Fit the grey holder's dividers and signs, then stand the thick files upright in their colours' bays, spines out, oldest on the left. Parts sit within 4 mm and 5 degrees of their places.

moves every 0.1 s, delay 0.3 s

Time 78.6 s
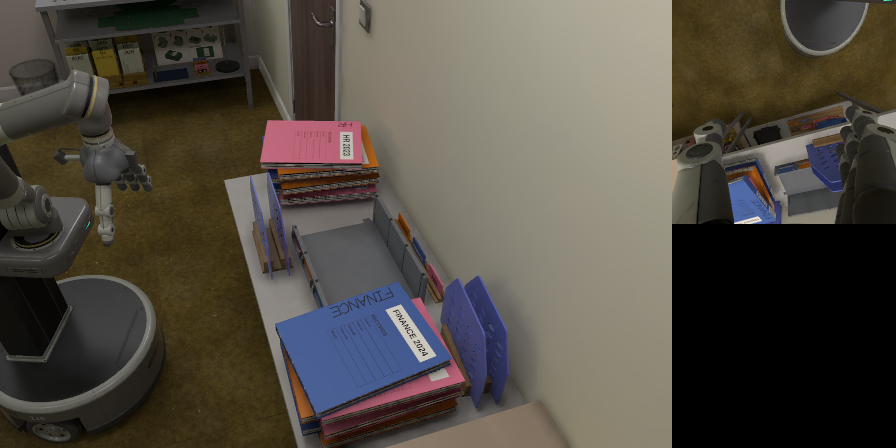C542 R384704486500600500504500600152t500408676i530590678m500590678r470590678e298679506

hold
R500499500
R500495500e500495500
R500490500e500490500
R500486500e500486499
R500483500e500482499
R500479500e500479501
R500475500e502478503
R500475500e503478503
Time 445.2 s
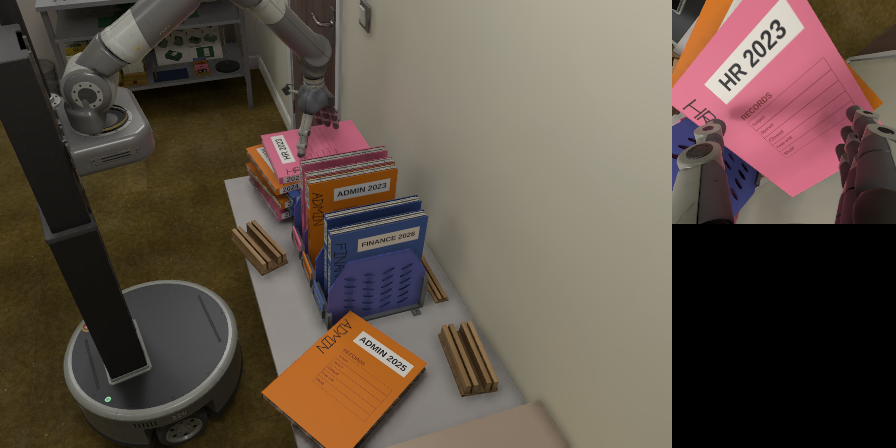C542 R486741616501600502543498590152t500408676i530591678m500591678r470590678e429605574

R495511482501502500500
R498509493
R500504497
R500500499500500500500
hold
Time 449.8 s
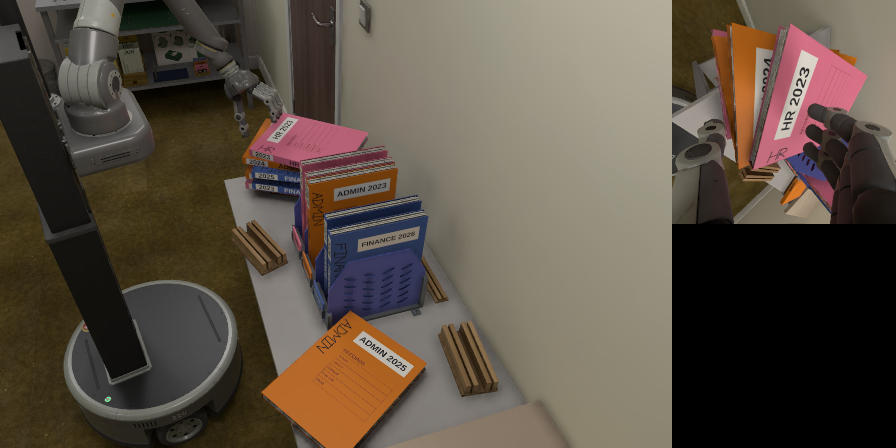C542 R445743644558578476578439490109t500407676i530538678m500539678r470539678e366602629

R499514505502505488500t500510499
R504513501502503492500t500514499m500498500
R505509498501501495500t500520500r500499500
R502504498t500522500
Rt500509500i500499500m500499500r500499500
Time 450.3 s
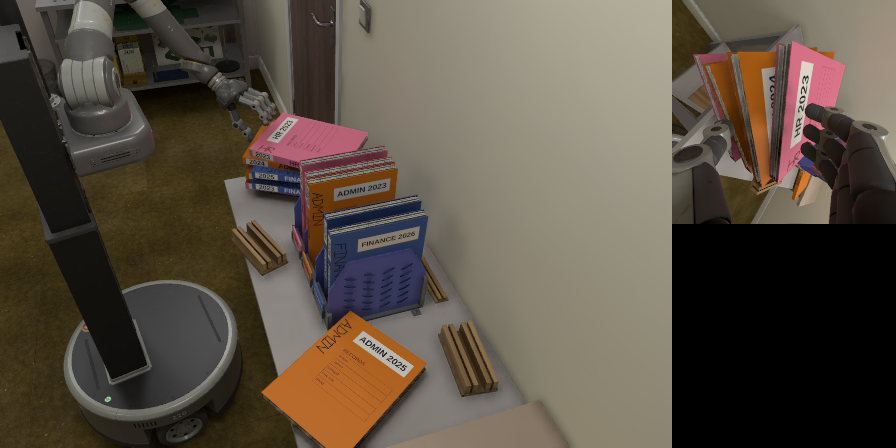C542 R442749649574561472557421479093t500420676i530536678m500536678r470536678e346622642

Rt500510500i500497499m500497499r500497499
hold
Rm500498500r500498500
Ri500499500
hold
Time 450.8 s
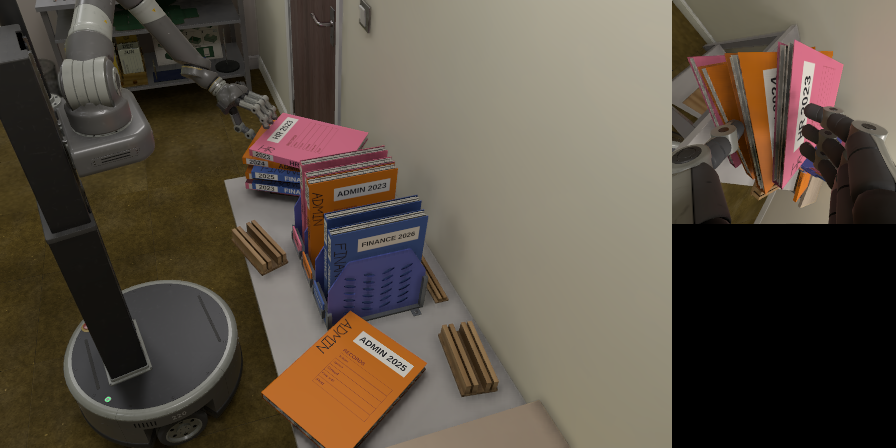C542 R442751648576559472555419479077t500433676i530533677m500534677r470534677e343627644

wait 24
R504489501501501504500
R507479503502502509500t500520500i500513500m500512500r500512500
R513472503503503514500t500522500i500513501
R521469502503503516500t500518500i500515501m500515500r500515500
R532472499504502517500i500509500e555460468
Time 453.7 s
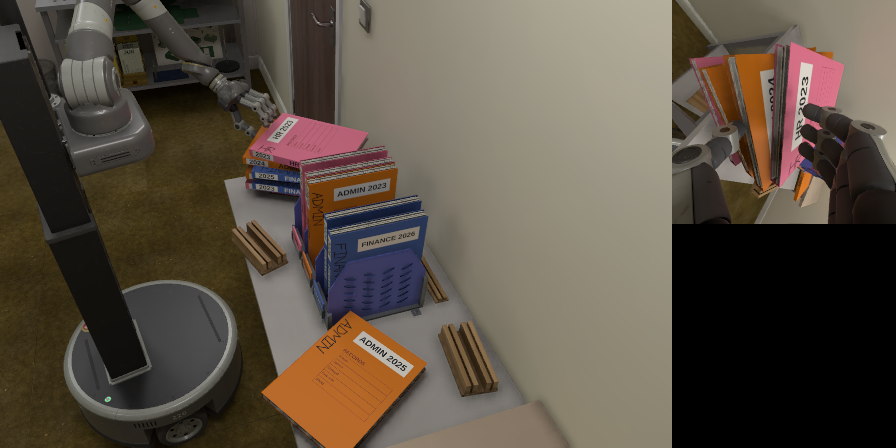C542 R443749649573562472558422478074t500436676i530533677m500533678r470533678e345624643

R539479495505502518500t500499500i500506500m500506500r500506500e554472469
R545486490506502518500t500491500i500506500m500506500r500506500e554483472
R550492487506502517500t500494500i500501500m500502500r500501500e554493475
R552495485507501516500t500488500i500508500m500509500r500508500e554500477
R552498484507501516500t500495500i500503500m500503500r500503500e553506477
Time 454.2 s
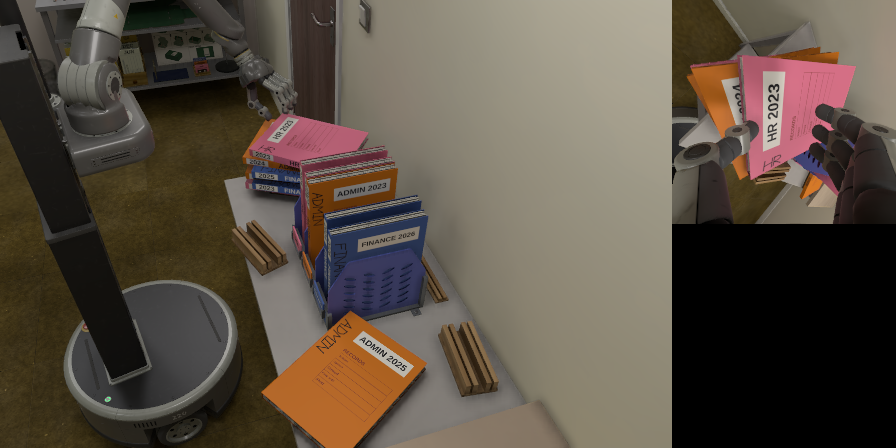C542 R458736649549583474578445470074t500452676i530550678m500550678r470550678e372603628

R552499482508501516500t500489500i500510500m500510500r500510500e552512478
R551500481509500516500t500496500i500503500m500503500r500503500e550518479
R550501480509500515500t500491500i500509500m500508500r500509500e550523476
R548503481509500514500r500506500
R545506481510500514500m500505500
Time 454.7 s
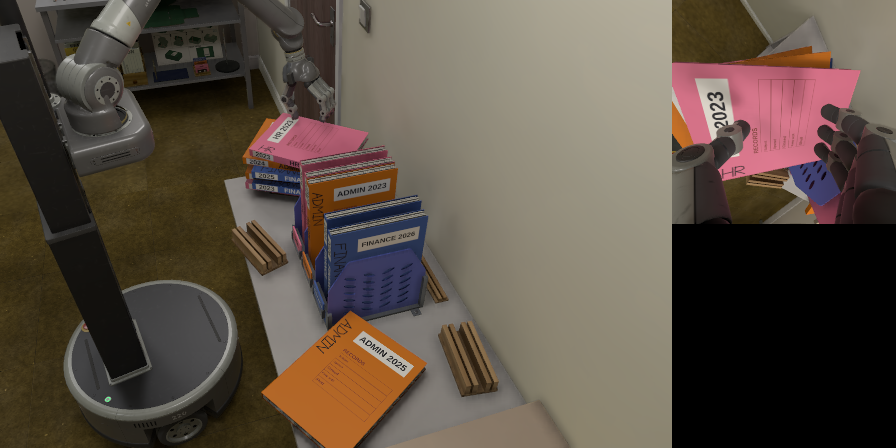C542 R485735640520597484590476463096t500440676i530559678m500559678r470559678e401604616

R542509480510500513500
R530513485509500511500
R516515492506500507500
R506511498503500503500
R501505500
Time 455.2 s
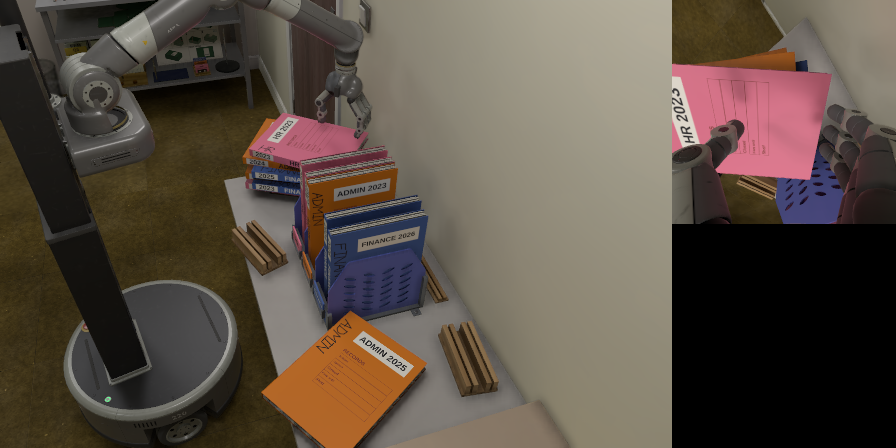C542 R510738630493600501592506462109t500433676i530566678m500565678r470565678e429622601

R500501500
R500501499500500500500
R500500500
hold
hold
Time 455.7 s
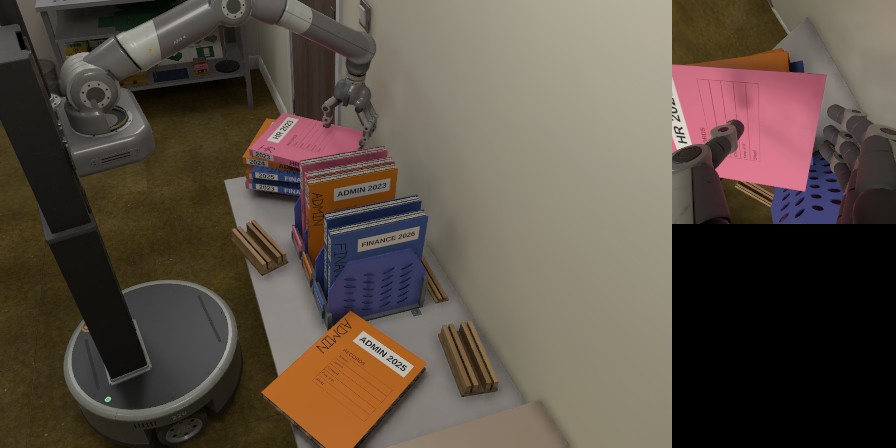C542 R512742629488599505592513463109t500433676i530566678m500565678r470565678e436631597

R497501494
R494503487
R493507484
R495510487
R497513492
R498514498
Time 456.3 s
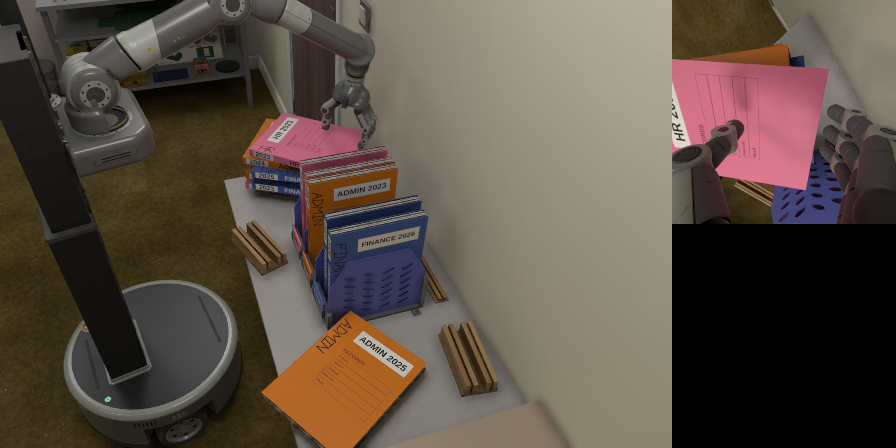C542 R511743627488599505592513463109t500433676i530566678m500565678r470565678e435629596

R490510503
R479503506
R468499510i500499500
R459500513i500494501m500495501
R460500514i500491501m500492501r500492501
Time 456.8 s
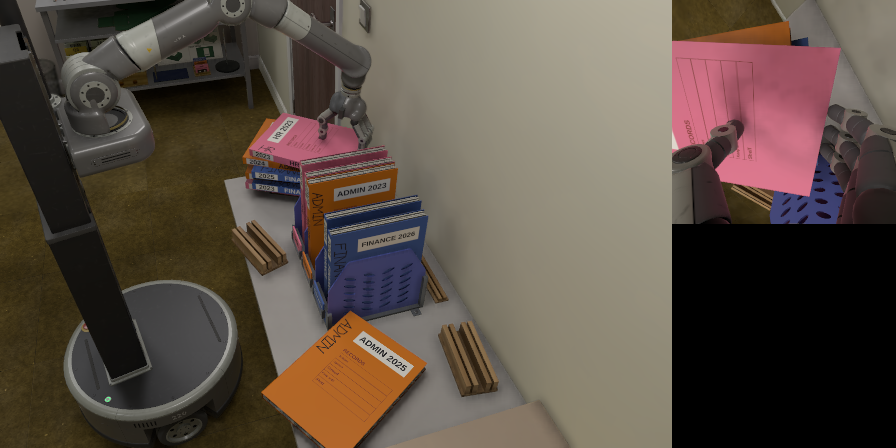C542 R508749623488599505592513463110t500433676i530567678m500567678r470566678e436628595

R466500512i500489501m500489501r500490501
R483499506i500488501m500488501r500489501
R499497500t500499500i500494501m500494501r500494501
R505487498t500501500i500500501m500500501r500500501
R503475499499501498500t500503500i500503500m500503500
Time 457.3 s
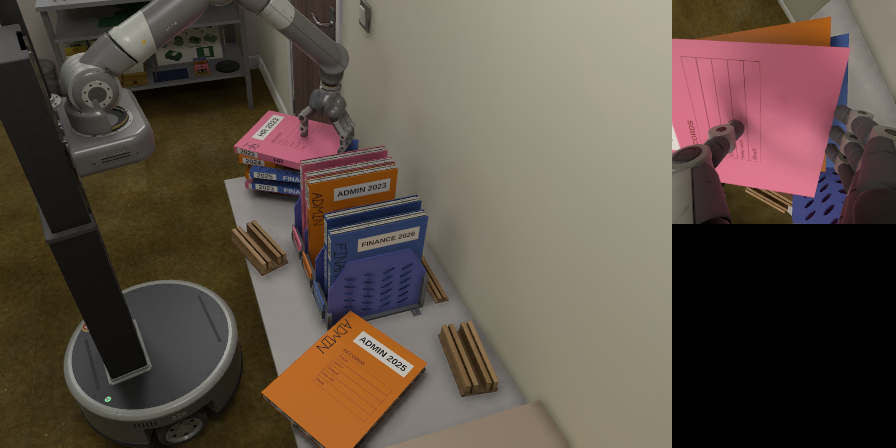C542 R492749628490599505592512463115t500433676i530572677m500572677r470572677e428617598

R488473507494501493500t500508500i500503500m500503500r500503500
R470479517490500489500t500509500
R457486524489500486500t500508500i500501500m500501500e451469526
R452491525489501484500t500506500e451473522
R450494525489500484500e451480523
